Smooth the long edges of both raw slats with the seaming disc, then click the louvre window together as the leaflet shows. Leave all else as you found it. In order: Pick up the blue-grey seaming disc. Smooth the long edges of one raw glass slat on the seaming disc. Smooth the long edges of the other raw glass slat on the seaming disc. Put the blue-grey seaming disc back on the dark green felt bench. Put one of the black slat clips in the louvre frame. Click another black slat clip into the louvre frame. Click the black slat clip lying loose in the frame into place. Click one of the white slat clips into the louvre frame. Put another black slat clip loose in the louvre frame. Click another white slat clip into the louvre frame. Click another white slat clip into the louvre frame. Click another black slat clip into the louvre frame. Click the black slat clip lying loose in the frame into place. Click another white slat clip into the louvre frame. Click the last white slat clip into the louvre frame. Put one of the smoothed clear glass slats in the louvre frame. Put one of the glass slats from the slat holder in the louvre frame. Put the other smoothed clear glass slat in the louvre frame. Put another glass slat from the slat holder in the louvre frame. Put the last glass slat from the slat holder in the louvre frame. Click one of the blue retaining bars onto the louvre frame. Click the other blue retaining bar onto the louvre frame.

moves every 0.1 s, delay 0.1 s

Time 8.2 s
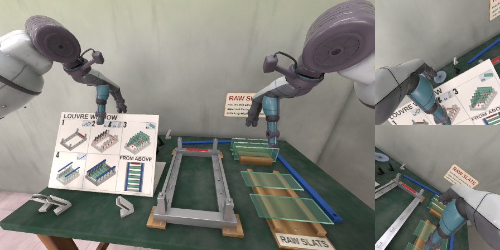C523 R555545339500600499505500600119t521486652i530630654m506630655e650535266 L423539366499600500495500400119t522514652i530370654m506370654e346545277 E503522

hold
R500499500 L500499500
R500495500e499500502 L500495500e502501502
R500490499e498499503 L500490499e504500504
R500486499e497495502 L500486499e505496503
R500484499e497490501 L500483499e505491502
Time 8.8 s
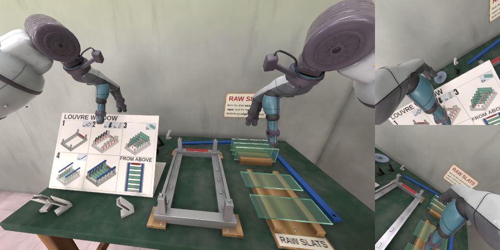C523 R556544339500600500505500600119t521486652i530630654m506630655e649536267 L423538366500600500495500400119t522514652i530370654m506370654e347546279 E503522

R500479500e497485500 L500479500e505487501
R500477499e497482500 L500477500e505484502
R500473500e496481501 L500473500e506483504
R500474500e496482501 L500474500e506484504
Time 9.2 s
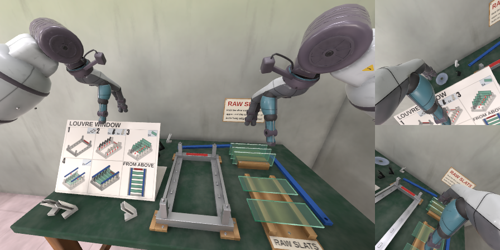C523 R556545342500600500505500600119t521486652i530630654m506630655e648539270 L423538369500600500495500400119t522514652i530370654m506370654e350550283 E503522

R500476501501500500500e497482500 L500475500501500500500e505483502
R500478500e498482499 L500478500e504483501
R500480500e498483500 L500480500e504485501
R500481500e498483500 L500481500e504484501
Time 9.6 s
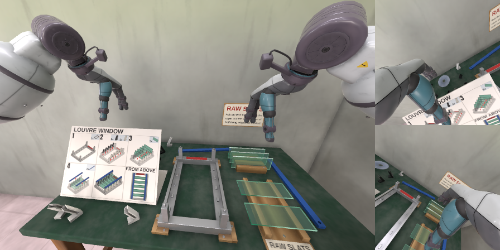C523 R556543344500600500505500600119t521486652i530630654m506630655e647540272 L423537371500600501495500400119t522514652i530370654m506370654e352551286 E503522

R500482500e498483499 L500482500e503484500
R500479500e498481499 L500480500e504482501
R500476500e498479500 L500476500e504480501
R500479500e498480499 L500478500e503481500
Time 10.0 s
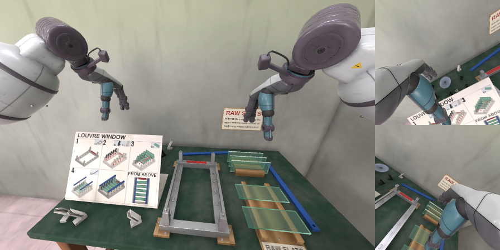C523 R556543346500600500505500600119t521486652i530630654m506630655e646541274 L423537373500600500495500400119t522514652i530370654m506370654e353553288 E503522

R500479500e498480499 L500479500e503481500
R500477500e498479499 L500477500e504480501
R500476500e498478499 L500476500e504480501
R500476499e498478499 L500476500e504480500
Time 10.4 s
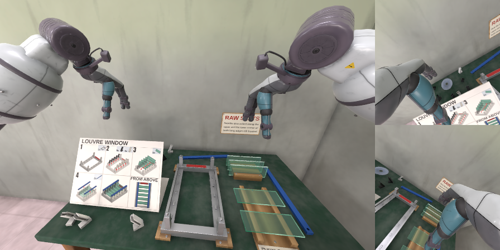C523 R556543348500600500505500600119t521486652i530630654m506630655e645542276 L423536375500600501495501400119t522514652i530370654m506370654e355554290 E503522

R500477500e498478498 L500477500e502479499
R500478500e499478498 L500478500e502479499
R500481500e499481498 L500481500e502483499
R500480500e499481498 L500480500e503483499
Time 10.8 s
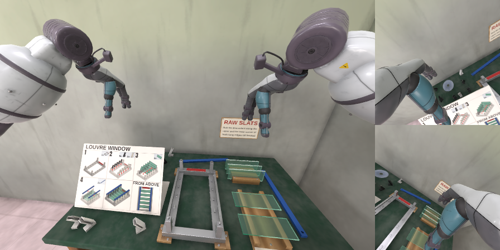C523 R556543351500600500505500600119t521486652i530630654m506630655e645542277 L423537377500600500495500400119t522514652i530370654m506370654e356555293 E503522

R500477500e498478497 L500477499501500500500e503479498
R500475499501500500500e499475496 L500475499e502477497
R499477499e499477496 L500477499e502478497
R500478499e499477496 L500478499e503479498
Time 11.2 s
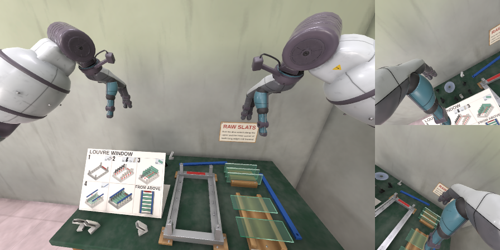C523 R556544353500600501505499600119t521486652i530630654m506630655e644544279 L424537380500600501495501400119t522514652i530370654m506370654e357557295 E503522

R500479500e498478496 L500479500e503480498
R500481500e499479495 L500480500e503480497
R500481500e499479494 L500481500e503480496
R500479499e498477493 L500478499e503478495
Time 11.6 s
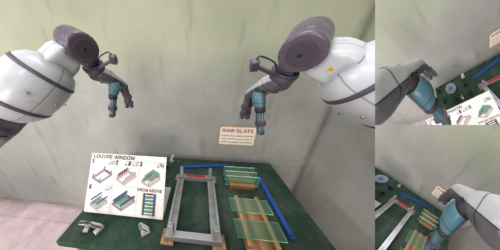C523 R556545357500600501505499600119t521486652i530630654m506630655e644543281 L424538384500600501495501400119t522514652i530370654m506370654e359557297 E503522

R500478499e498475492 L500478499e504477494
R500477499e498474491 L500477499e504476493
R500478500e497474490 L500479500e505477493
R500481500e497475489 L500482501e505478492
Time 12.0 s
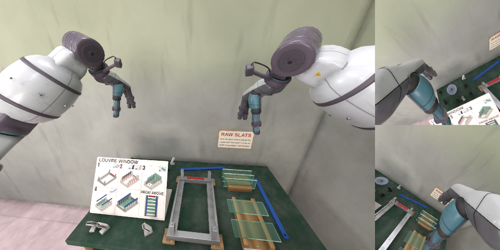C523 R557547363500600501505499600119t521486652i530630654m506630655e644546284 L424540389500600501495501400119t522514652i530370654m506370654e360560302 E503522

R500485501e497477488 L500485501e506480491
R500489501e497480488 L500490501e506483490
R500494502499500500500e497487492 L500495502e506490494
R500500502e497495496 L500500502499500501500e506498498
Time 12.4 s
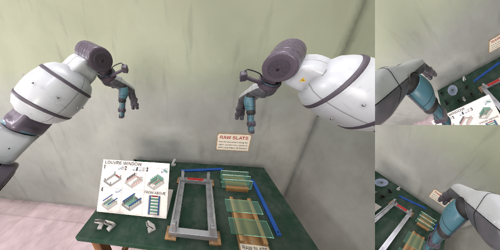C523 R557552373500600501505499600119t521486652i530630654m506630655e642546289 L425545400500600501495501400119t522514652i530370654m506370654e364563307 E503522

R500505503e499503500 L500505503e505504502
L501500503500500500500
hold
L500496498
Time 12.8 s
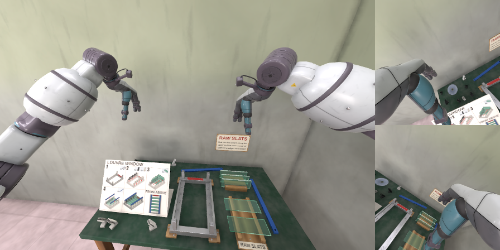C523 R557555376500600499505501600119t521486652i530630654m506630655e642549291 L425549403499600499495499400119t522514652i530370654m506370654e365566309 E503522

hold
R500498498500500500500 E500504
E498524
E495555
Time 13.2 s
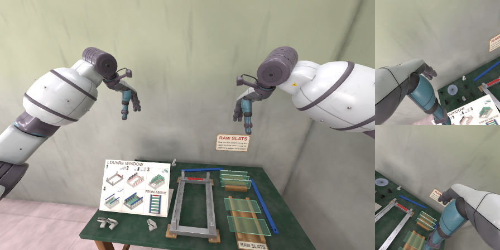C523 R557554376500600500505500600119t521486652i530630654m506630655e642548291 L425548403499600500495500400119t522514652i530370654m506370654e365566310 E503523

E492588
E490606
E490603
E493579
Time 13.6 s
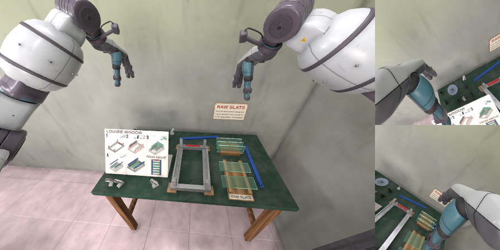C542 R551546379500600499501501600119t521486652i530630654m506630655e639540298 L418539401499600500499500400119t522514652i530370654m506370654e362557306 E501542

hold
hold
hold
hold
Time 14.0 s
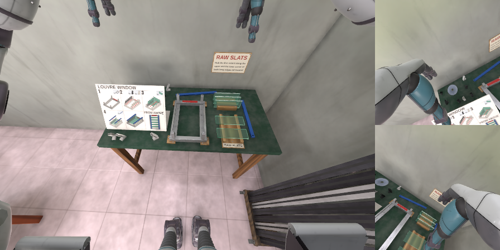C554 R548541383500600500499500600119t521486652i530630654m506630655e638535304 L414534402499600500501500400119t522514652i530370654m506370654e360552305 E500554

hold
hold
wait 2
R499500500500500501500
R497501499500500502500
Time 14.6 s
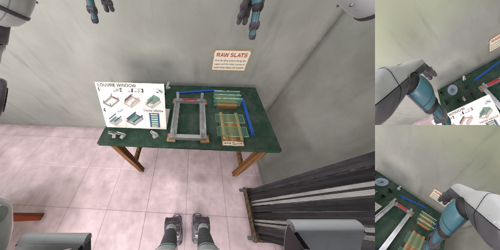C555 R548541383500600500499500600119t521486652i530630654m506630655e638535304 L414534402499600500501500400119t522514652i530370654m506370654e360552305 E500554

R495502499499500504500
R492502498499500506500e503499497
R489503497498500508500e505498495
R487503496498500510500e505499495
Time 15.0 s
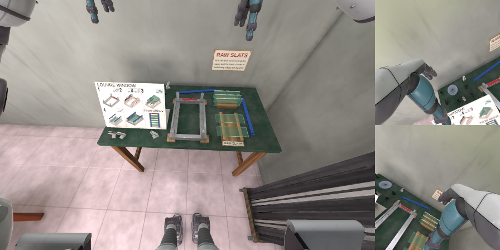C555 R545542382494600498499502600119t521486652i530630654m506630655e638536303 L414534401499600500501500400119t522514652i530370654m506370654e360552305 E500554

R484503495498501512500e505502494
R482503494497501514500e506503493
R481502493496501516500e507502492
R479502491494502519500e507503492
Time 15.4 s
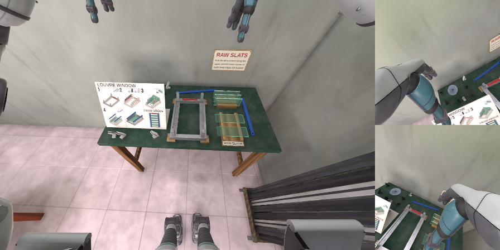C555 R536543380474596494499506600119t521486652i530630654m506630655e641536301 L414534402499600500501500400119t522514652i530370654m506370654e360552305 E500554

R478500490493503521500e508504491
R476496489493503522500e508502490
R476495488491504524500e509503489
R475492487489505526500e509503488
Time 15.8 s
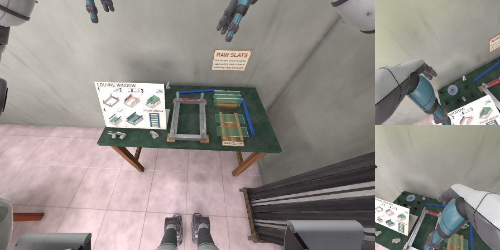C555 R526541374447583486500517599119t521486652i530630654m506630655e644537297 L414534401499600500501500400119t522514652i530370654m506370654e360552305 E500554

R476489487487506528500e510503487
R478485487486507529500e510503486
R481482488483508531500e511505485
R484476490481509532500e511504485
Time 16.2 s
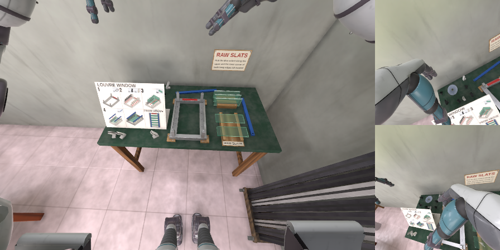C555 R515534369418553478499537593119t521486652i530630654m506630655e648538292 L414534401499600500501500400119t522514652i530370654m506370654e360552305 E500554

R488474492479509533500e511504484
R492472495477510535500e511504483
R499468500475512536500e511504482 L500499500
R505468504473512537500e511504482
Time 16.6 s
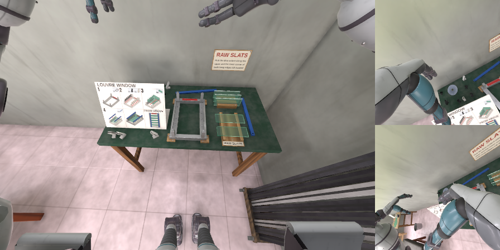C555 R510521367402503483488562578119t521486652i530630654m506630654e652539286 L414534401499600500501500400119t522514652i530370654m506370654e360552305 E500554

R512468509471513538500e510503482
R520467514468513539500e510503481
R528468519465513541500e510502481
R533473523462513543500e509501483
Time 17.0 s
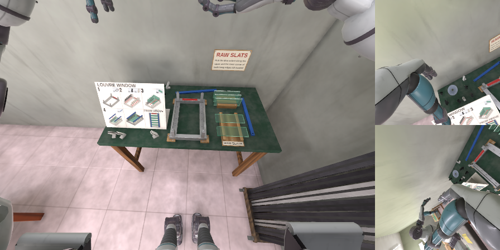C555 R518505374414450511462578550119t521486652i530630654m506630654e656540279 L414534402499600500501500400119t522514652i530370654m506370654e360552305 E500554

R536478525460512543500e508500485
R537481525459509543500e506498487
R534486523460506542500
R529491520461504541500
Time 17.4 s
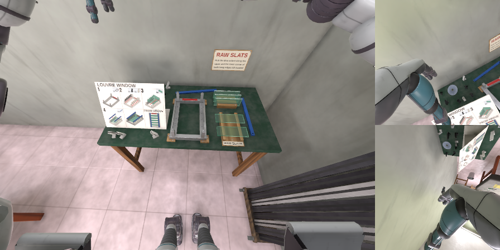C555 R532497384451431552427566518119t521486652i530630654m506630654e658539274 L414534402499600500501500400119t522514652i530370654m506370654e360552305 E500554

R524495517461503540500
R520497514462501540500e501490497
R515499511464499539500e501491498
R512502508465498539500
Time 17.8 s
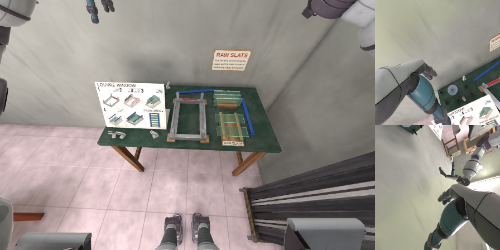C555 R544496393490458590401512495119t521486652i530630654m506630654e659536272 L414534402499600500501500400119t522514652i530370654m506370654e360552305 E500554

R509503506465498539500
R506505503465499539500e500491500
R504507501466499538500e500489499
R502508498467500538500e500490499
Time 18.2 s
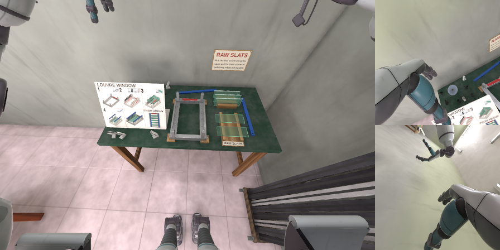C555 R547499395499499600407463499119t521486652i530630654m506630654e659534272 L414534401499600500501500400119t522514652i530370654m506370654e360552305 E500554

R501508497468501538500e499491499
R499510496468502537500e499491500
R498510496468503536500e498491502
R498514497467506536500e497492505
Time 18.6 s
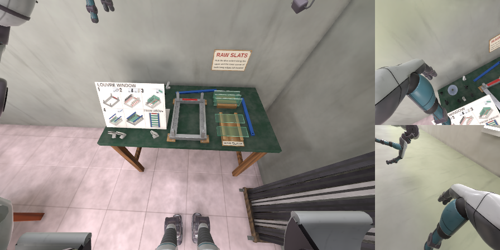C555 R547505394489542590438426527119t521486652i530630654m506630654e659530272 L414534402499600500501500400119t522514652i530370654m506370654e360552305 E500554

R499515499467509533500
R499517501468512528500
R499521503472513519500
R500522504476513511500e489497521
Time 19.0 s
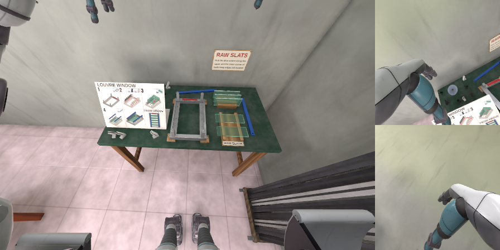C555 R546515393474574563481433571119t521486652i530630654m506630654e656527277 L414534402499600500501500400119t522514652i530370654m506370654e360552305 E500554

R501521504479512504500e488500523
R501521503481510500500e488502523
R501521502484509497500e487501522
R501521500485508496500e487502522
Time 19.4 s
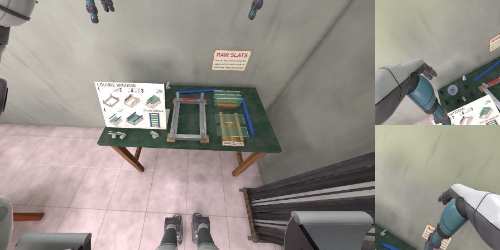C555 R547524393479587544495454589119t521486652i530630654m506630654e651527286 L414534401499600500501500400119t522514652i530370654m506370654e360552305 E500554

R501519497485506495500e487503521
R500518496486505494500e487504520
R500515495487504494500e487503518
R499515494488504495500e488503517
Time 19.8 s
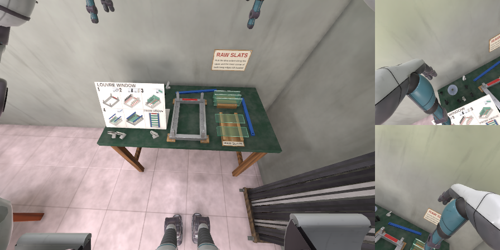C555 R547532391488595527500473596119t521486652i530630654m506630654e646529293 L414534402499600500501500400119t522514652i530370654m506370654e360552305 E500554

R500514493488503495500e489504516
R500512493489502495500e489504515
R500508493490502496500e490503513
R500509493491502496500e491503511
